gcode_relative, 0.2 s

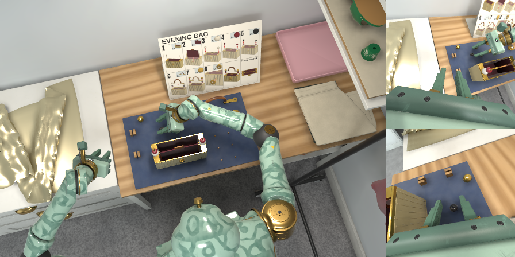R 610 -31 72, 17 65 -75, 97 -25 0, 42. L 534 196 247, 51 -36 -78, -57 -82 1, 24. Base. Camera 148 23 1386, 29 -13 -95, -40 -92 0

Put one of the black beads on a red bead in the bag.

T1 G91 G1 X0.1 Y-0.8 Z-7.8
